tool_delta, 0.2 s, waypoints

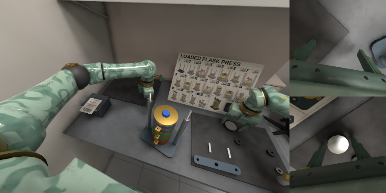R 453 506 287, 0 100 -1, 82 -1 -58, 68. L 10 476 440, -2 100 1, 18 1 -98, 110. Base. Camera 539, 0 72 70, 100 0 0

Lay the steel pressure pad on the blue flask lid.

R500499510499500501460 L500500500500501500500 B500500500
